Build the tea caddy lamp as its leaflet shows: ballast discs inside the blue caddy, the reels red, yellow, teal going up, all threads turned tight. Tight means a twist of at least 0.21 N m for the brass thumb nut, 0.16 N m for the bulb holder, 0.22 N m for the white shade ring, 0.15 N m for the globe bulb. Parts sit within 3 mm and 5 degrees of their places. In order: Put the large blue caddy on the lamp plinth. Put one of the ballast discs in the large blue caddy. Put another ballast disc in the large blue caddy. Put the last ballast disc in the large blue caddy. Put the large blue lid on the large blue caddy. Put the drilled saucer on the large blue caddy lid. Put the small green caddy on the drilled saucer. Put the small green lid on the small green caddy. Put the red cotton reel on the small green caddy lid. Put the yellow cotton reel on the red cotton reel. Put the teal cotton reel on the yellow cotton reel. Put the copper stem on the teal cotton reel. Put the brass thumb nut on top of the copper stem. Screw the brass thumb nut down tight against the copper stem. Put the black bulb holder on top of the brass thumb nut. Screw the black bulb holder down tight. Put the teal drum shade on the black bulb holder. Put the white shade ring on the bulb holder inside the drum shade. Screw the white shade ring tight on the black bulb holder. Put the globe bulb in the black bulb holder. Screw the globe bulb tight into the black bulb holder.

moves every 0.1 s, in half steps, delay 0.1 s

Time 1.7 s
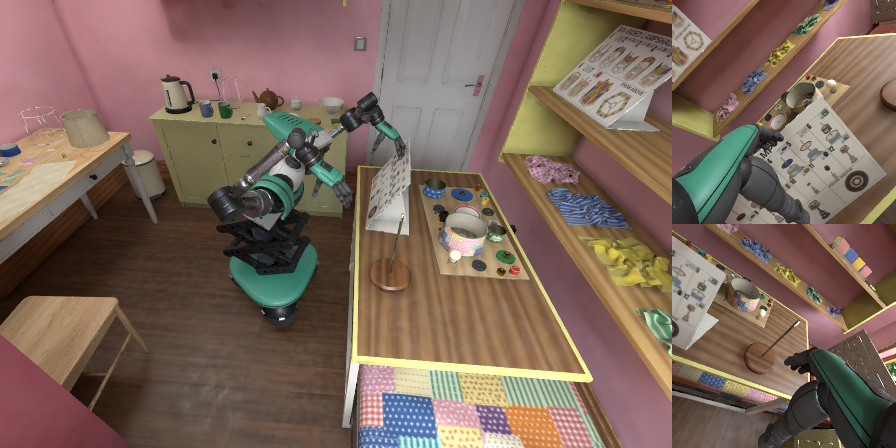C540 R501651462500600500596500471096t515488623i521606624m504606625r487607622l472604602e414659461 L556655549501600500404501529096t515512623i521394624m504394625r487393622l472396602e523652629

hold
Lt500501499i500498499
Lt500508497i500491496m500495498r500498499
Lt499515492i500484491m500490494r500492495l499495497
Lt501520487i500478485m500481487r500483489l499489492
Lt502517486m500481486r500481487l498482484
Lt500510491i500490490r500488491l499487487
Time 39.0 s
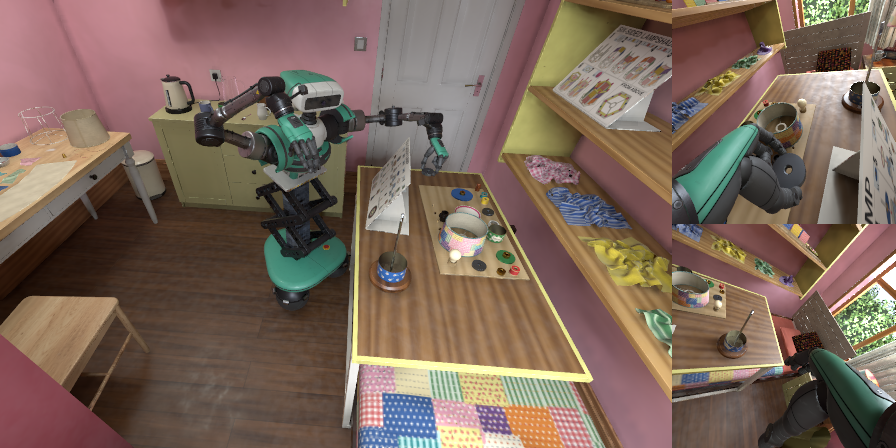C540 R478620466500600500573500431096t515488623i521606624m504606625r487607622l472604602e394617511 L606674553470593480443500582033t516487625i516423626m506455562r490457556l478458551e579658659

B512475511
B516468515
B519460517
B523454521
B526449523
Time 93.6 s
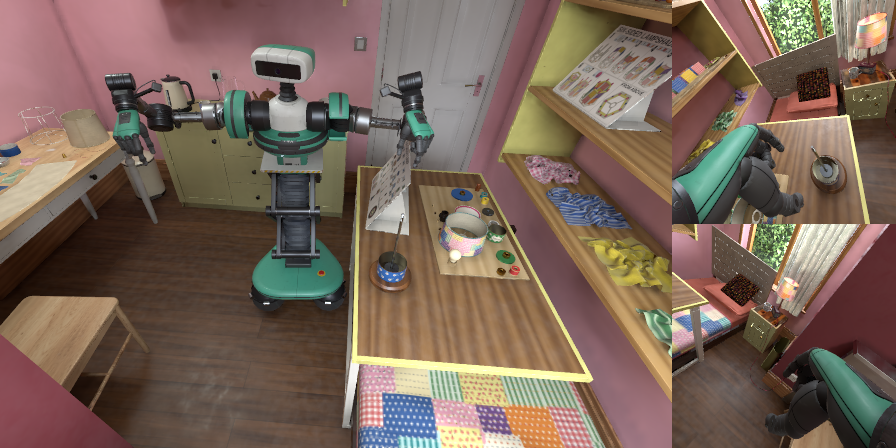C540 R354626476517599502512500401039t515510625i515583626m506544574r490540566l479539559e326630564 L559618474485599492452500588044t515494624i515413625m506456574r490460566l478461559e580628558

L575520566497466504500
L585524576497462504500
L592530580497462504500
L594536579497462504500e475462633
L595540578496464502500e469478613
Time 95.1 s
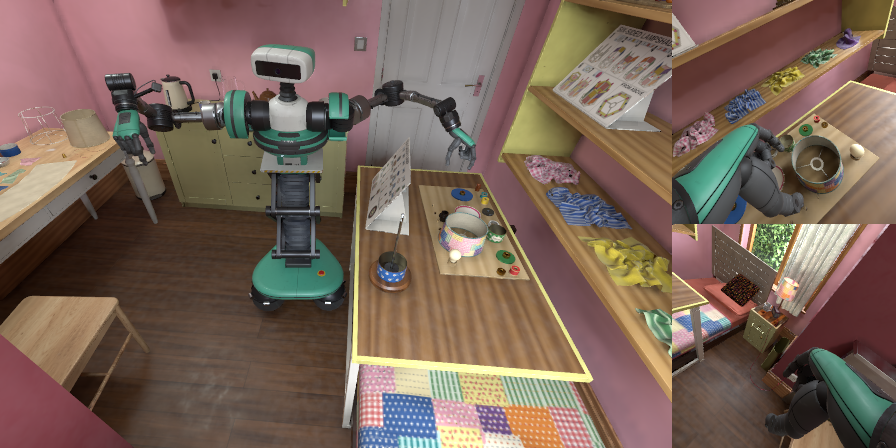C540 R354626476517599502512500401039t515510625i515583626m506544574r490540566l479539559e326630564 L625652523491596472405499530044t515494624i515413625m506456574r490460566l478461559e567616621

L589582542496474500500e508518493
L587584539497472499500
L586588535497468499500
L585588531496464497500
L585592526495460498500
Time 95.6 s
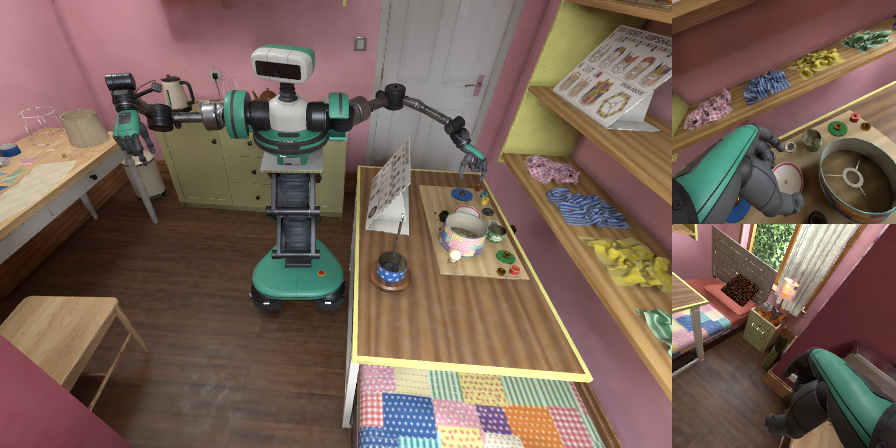C540 R354626476517599502512500401039t515510625i515583626m506544574r490540566l479539559e326630564 L647672534497595468400499507044t515494624i515413625m506456574r490460566l478461559e569620618

L582592521495456498500
L581596519496450497500
L578598514498446496500
L576600510496444497500
L570600507496444497500
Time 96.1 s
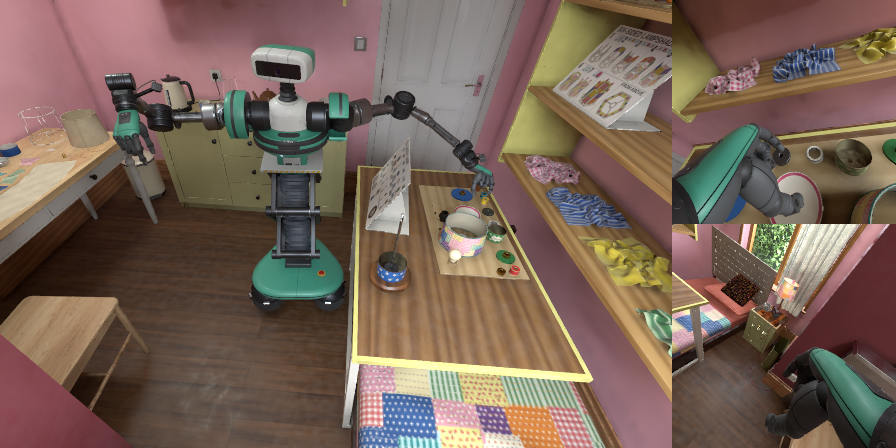C540 R354626476517599502512500401039t515510625i515583626m506544574r490540566l479539559e326630564 L668696540510593466405499469044t515494624i515413625m506456574r490460566l478461559e578625604

L561590503498448496500
L550576500500454496500
L535556497500466496500
L522542495500478496500
L509524495
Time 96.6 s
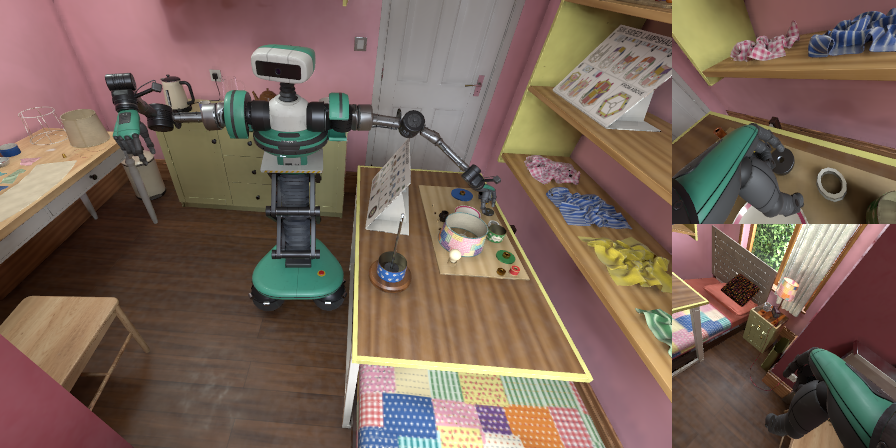C540 R354626476517599502512500401039t515510625i515583626m506544574r490540566l479539559e326630564 L683717542525592470424499435044t515494624i515413625m506456574r490460566l478461559e583635574

hold
hold
hold
hold
hold
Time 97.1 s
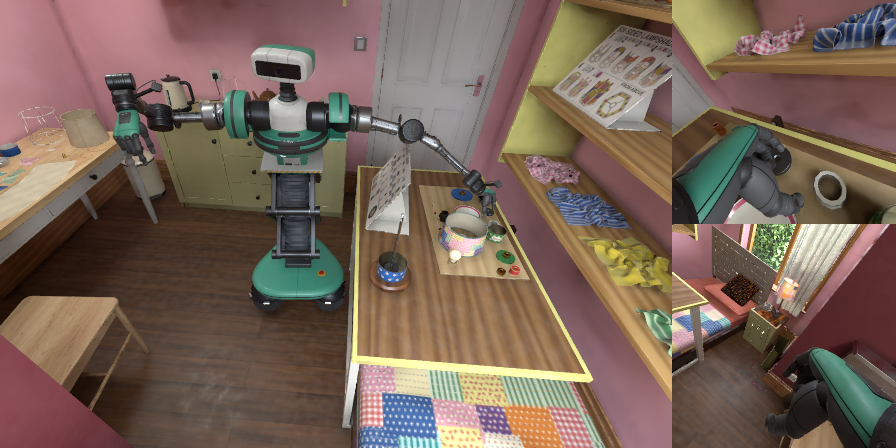C540 R354626476517599502512500401039t515510625i515583626m506544574r490540566l479539559e326630564 L684720542527592471427500431044t515494624i515413625m506456574r490460566l478461559e582638568

hold
L499502498
hold
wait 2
L503498494501506502500
L508494493505516504500
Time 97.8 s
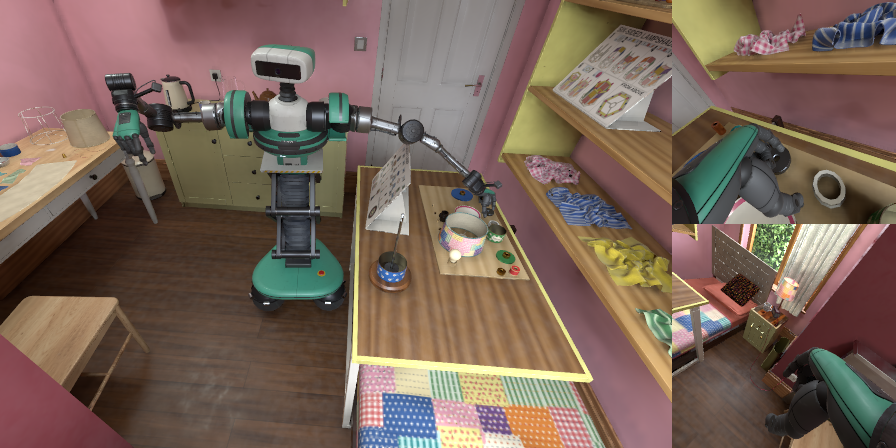C540 R354626476517599502512500401039t515510625i515583626m506544574r490540566l479539559e326630564 L684720541527592472427500431044t515494624i515413625m506456574r490460566l478461559e582639568

L508488510505524504500
L505484529504528503500
L502496533501524502500
L500510521500516500500
L502512508500508500500
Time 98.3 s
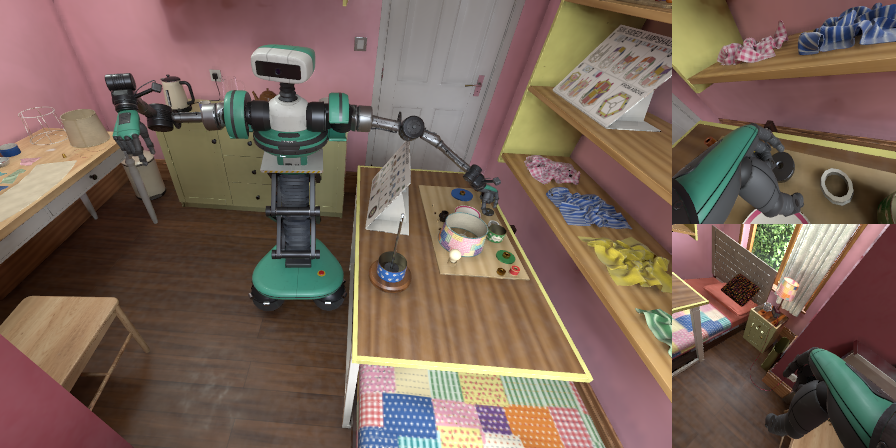C540 R354626476517599502512500401039t515510625i515583626m506544574r490540566l479539559e326630564 L685719545519593470416500446044t515494624i515413625m506456574r490460566l478461559e582636573

L501506502
hold
hold
hold
hold
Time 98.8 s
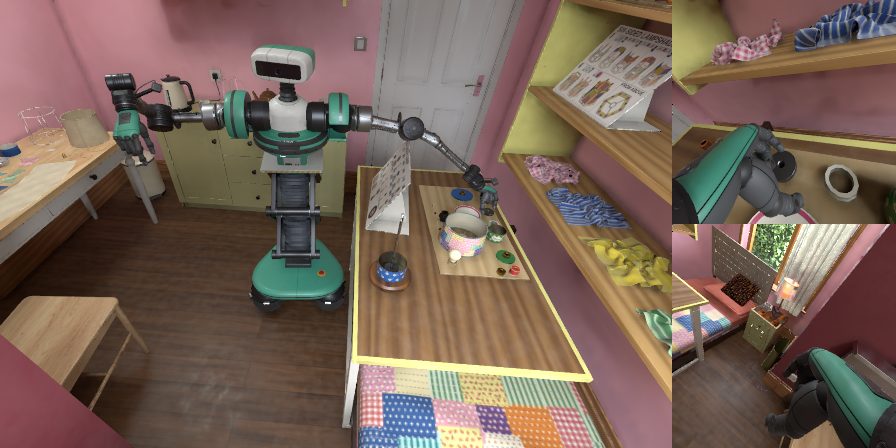C540 R354626476517599502512500401039t515510625i515583626m506544574r490540566l479539559e326630564 L685720545518593469414500449044t515494624i515413625m506456574r490460566l478461559e582637572

L505494509499498498500
L509494516497496499500
L513508523496496497500
L514526522496496497500
L509532513
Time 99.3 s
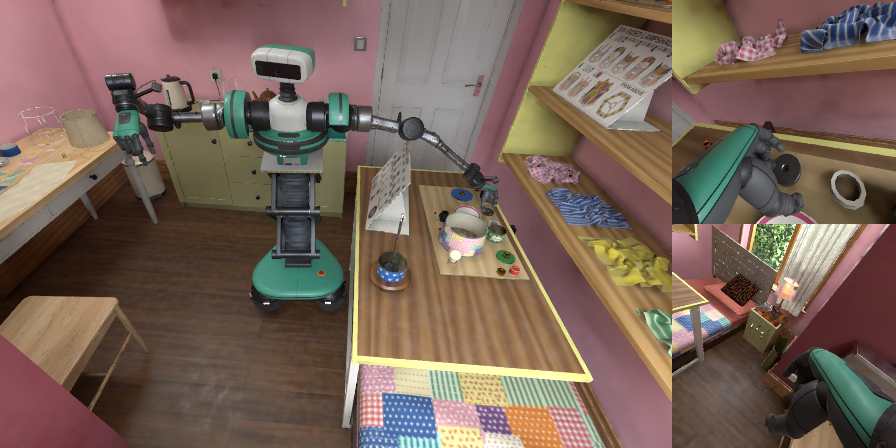C540 R354626476517599502512500401039t515510625i515583626m506544574r490540566l479539559e326630564 L686720548520593468415500447044t515494624i515413625m506456574r490460566l478461559e582638572

L505524504
L500512500
L501504502
hold
hold
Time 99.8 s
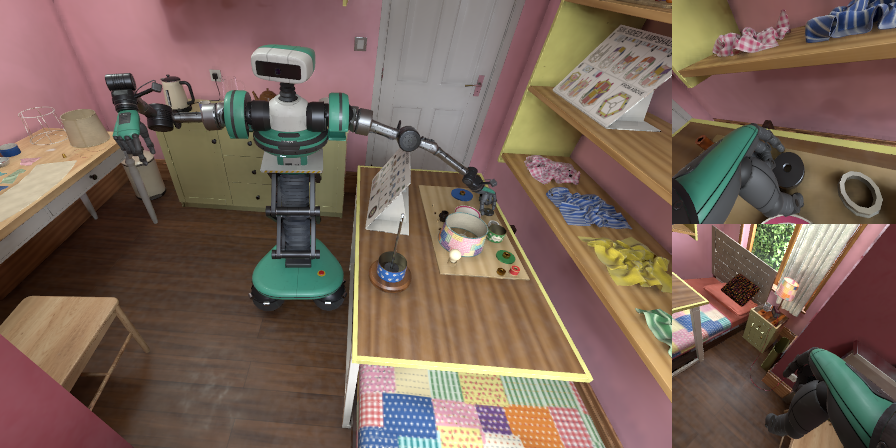C540 R354626476517599502512500401039t515510625i515583626m506544574r490540566l479539559e326630564 L687726550521592468416500446044t515494624i515413625m506456574r490460566l478461559e580646568

hold
L500502500
L500504500
hold
hold
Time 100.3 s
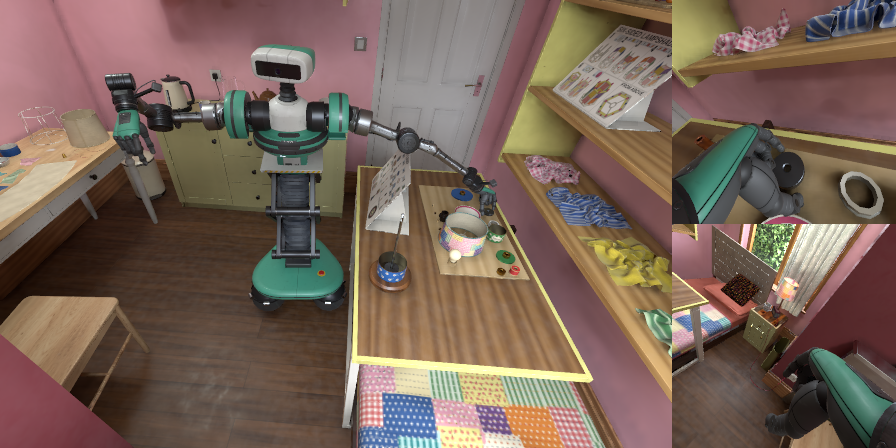C540 R354626476517599502512500401039t515510625i515583626m506544574r490540566l479539559e326630564 L687726550521592468416500446044t515494624i515413625m506456574r490460566l478461559e580648568

hold
Lt500493500i500506500
Lt500488500i500512500
Lt500496500i500504500
Lt500493500i501506500m500500498r500500498l501500498
Lt500491499i501508499m500500497r500500497
Lt500489499i501511499m500500497l501500497
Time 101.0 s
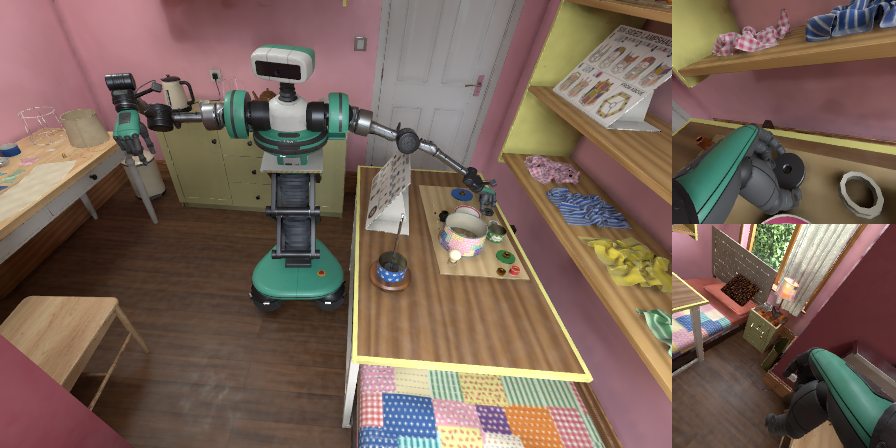C540 R354626476517599502512500401039t515510625i515583626m506544574r490540566l479539559e326630564 L687726550521592468416500446033t515486624i515420625m506456574r490460565l479461559e580648568

Lt500488499i501512499m500500497r500500497
Lm500500497r500500497l500500498
Lt501488499m500500497l500500498
Lm500500497r500500497l500500498
Li501512498m500500497l501499498
hold
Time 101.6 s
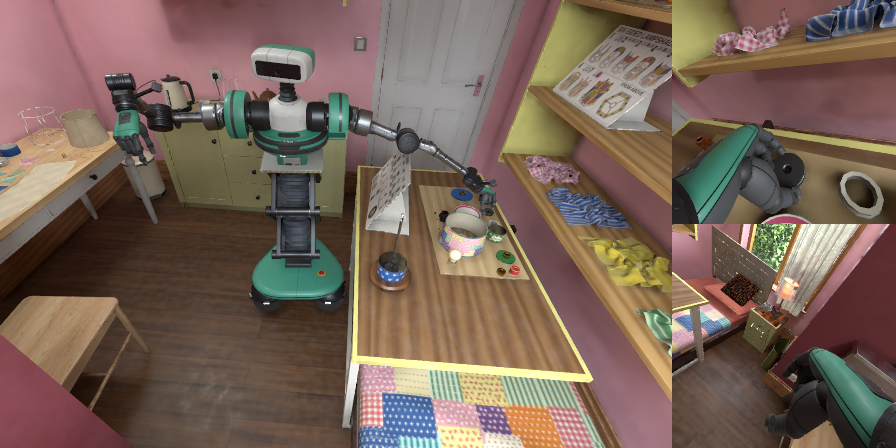C540 R354626476517599502512500401039t515510625i515583626m506544574r490540566l479539559e326630564 L687726550521592468416500446030t515484624i515422625m506456568r490460560l479460554e580648568

Lm500500497r500499498l500499498
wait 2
Lm500499498r499499499l500499499
L500488500
L499464498
L495438496500502500500r500499499l500500499
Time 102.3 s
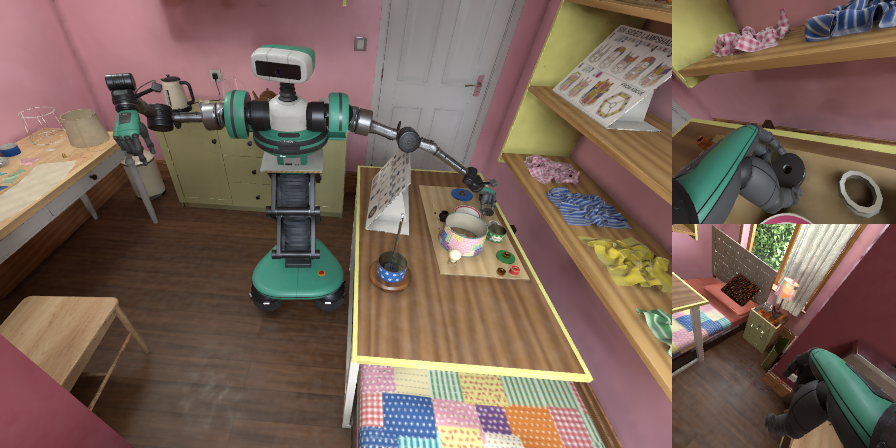C540 R354626476517599502512500401039t515510625i515583626m506544574r490540566l479539559e326630564 L687725550520592468416500446031t515485624i515422625m506455563r490459557l478458552e580647568

L487422489500508500500
Re498500501 L479414478500514500500e506432586
L471400464499520498500e496440584
L463392450500526500500
L457390439500532500500
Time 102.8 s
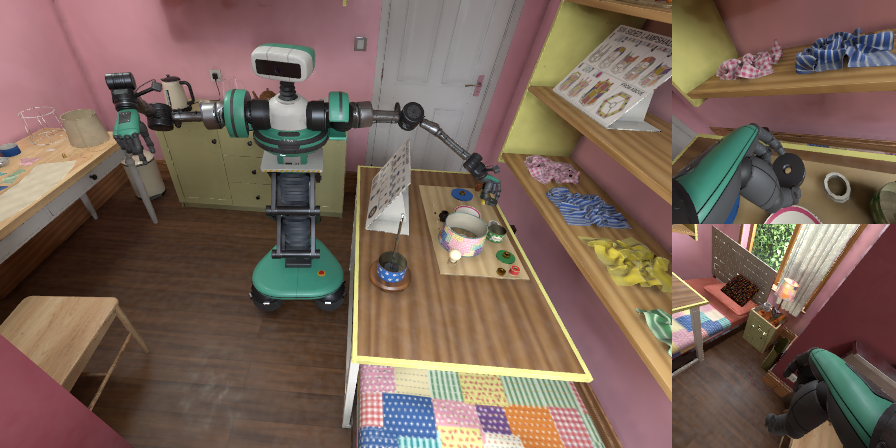C540 R354626476517599502512500401039t515510625i515583626m506544574r490540566l479539559e326630564 L683705545518592466411500454031t515485624i515422625m506455563r490458556l478458551e583629585

L453392435498534501500
L451398436498534501500
L450400434500534500500
L449402432500534500500
L445404430501534502500
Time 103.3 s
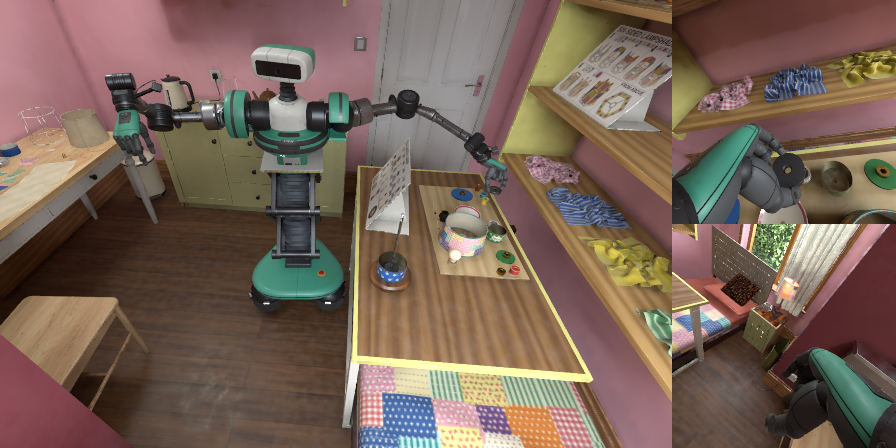C540 R354626476517599502512500401039t515510625i515583626m506544574r490540566l479539559e326630564 L671679529508592463402501480031t515485624i515422625m506455563r490458556l478458551e579620598

L443408429499536503500
L442410427499536503500
L440412428498534501500
L437414427500534500500
L433418427500534500500
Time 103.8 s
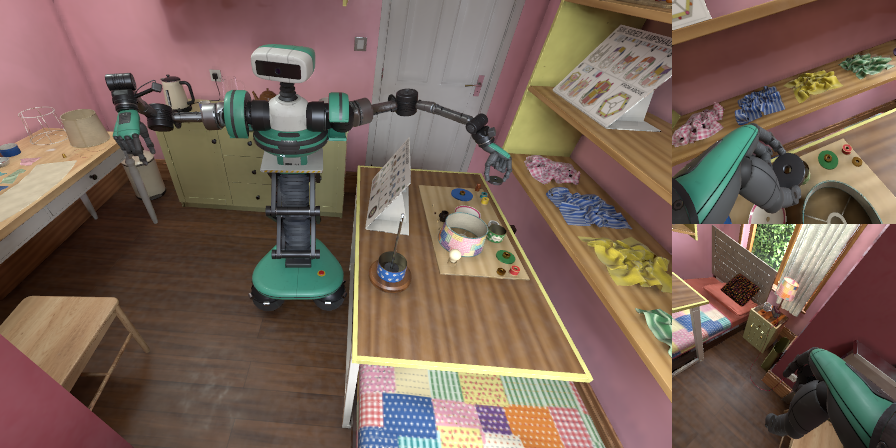C540 R354626476517599502512500401039t515510625i515583626m506544574r490540566l479539559e326630564 L656656511497592462400500509031t515485624i515423625m506455563r490458556l478458551e579618599

L429424425500532500500
L422432424498530501500
L415444424499530503500e509516463
L407462426499526503500
L399484428500520500500
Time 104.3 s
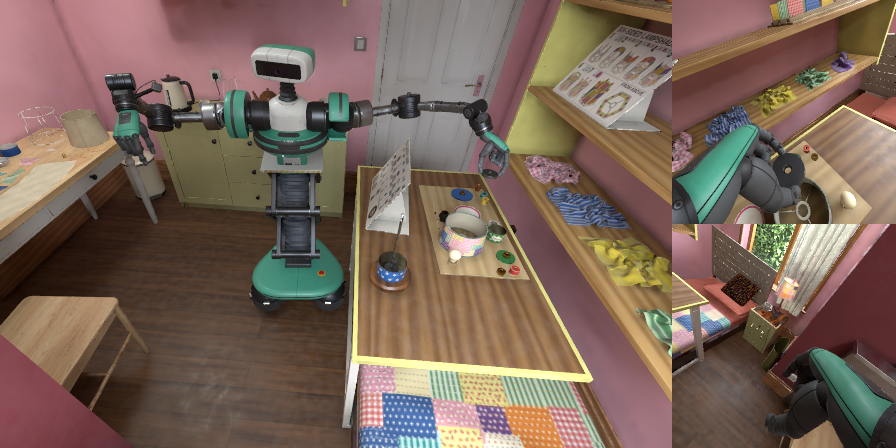C540 R354626476517599502512500401039t515510625i515583626m506544574r490540566l479539559e326630564 L637640492486592464406500535031t515485624i515423625m506455563r490458556l478458551e581620592

L394508435500514500500
L391528443500510500500
L392542452
L390550458
L390550458
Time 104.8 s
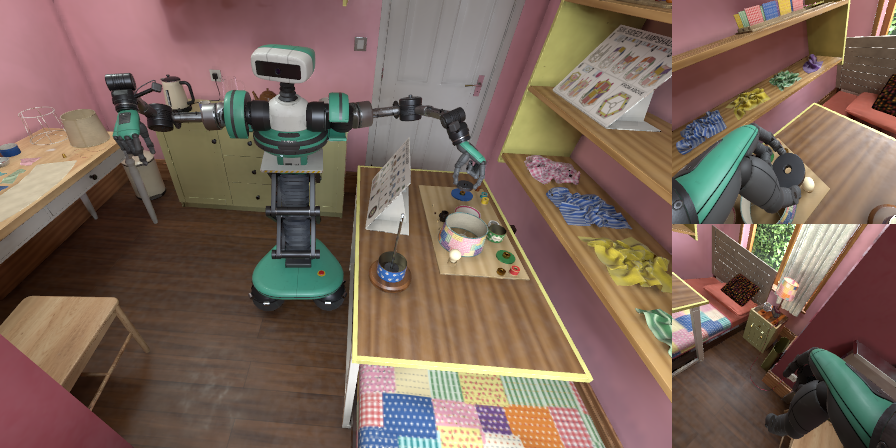C540 R354626476517599502512500401039t515510625i515583626m506544574r490540566l479539559e326630564 L611645477484593466410500543031t515485624i515423625m506455563r490458556l478458551e582621588

L387544457498504501500
L386530455500506500500
L384516452501510502500
L384500447501514502500
L389490447501516502500
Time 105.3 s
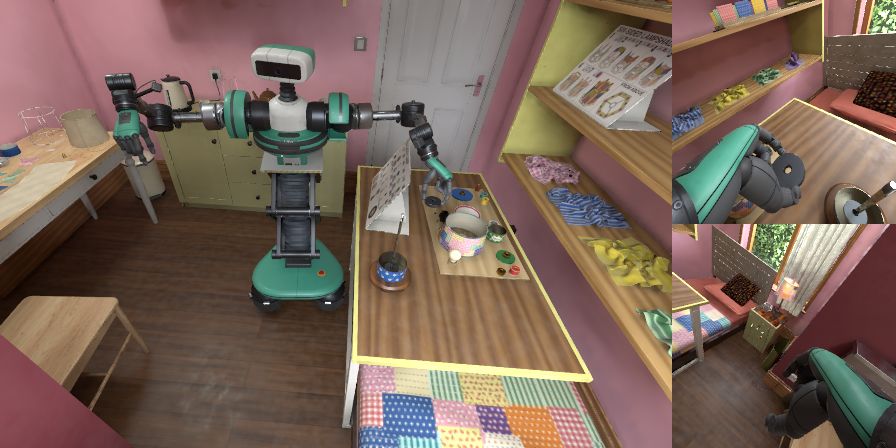C540 R354626476517599502512500401039t515510625i515583626m506544574r490540566l479539559e326630564 L582653466482592466412500547031t515485624i515423625m506455563r490458556l478458551e583624579

L401482452498516501500
L419480460498514501500
L440482469500512500500
L456488478500508500500e492504461
L478494489
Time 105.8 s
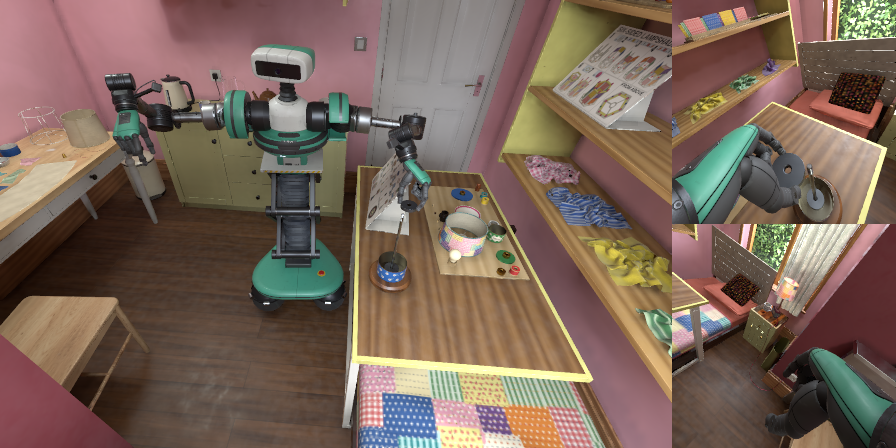C540 R354626476517599502512500401039t515510625i515583626m506544574r490540566l479539559e326630564 L561649455478592469418500558031t515485624i515423625m506455563r490458556l478458551e582631563

hold
L501498502
hold
hold
hold
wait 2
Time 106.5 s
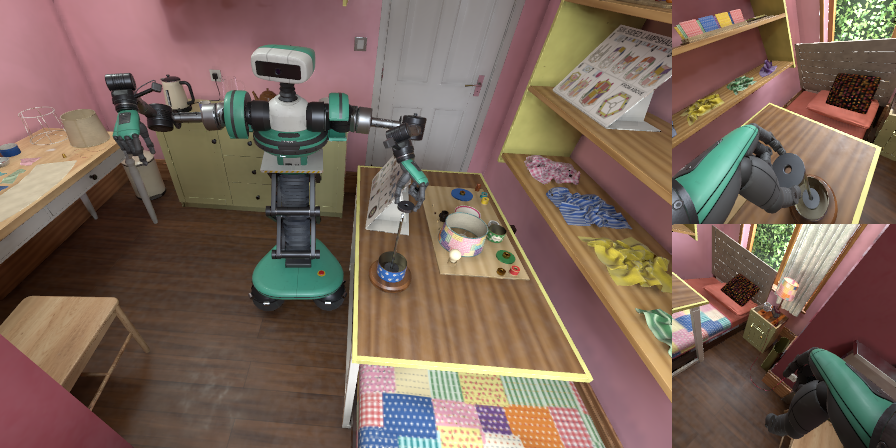C540 R354626476517599502512500401039t515510625i515583626m506544574r490540566l479539559e326630564 L559649454478592469419500558031t515485624i515423625m506455563r490458556l478458551e581630561

hold
L500498509500490500500
L501498518500478500500
L501498522500466500500
L502498524500462500500
L502500520500468500500
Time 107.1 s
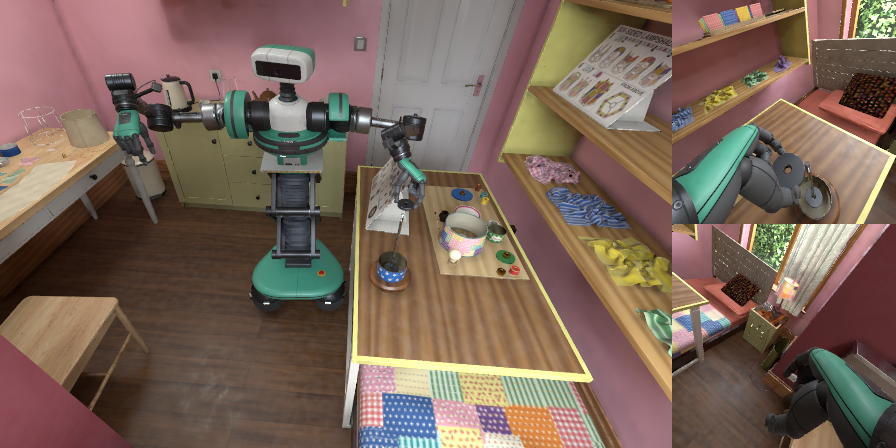C540 R354626476517599502512500401039t515510625i515583626m506544574r490540566l479539559e326630564 L560649457483592465410500544031t515485624i515423625m506455563r490458556l478458551e581631560

L501500515500476500500
L500500509502486499500
L500498504
hold
hold
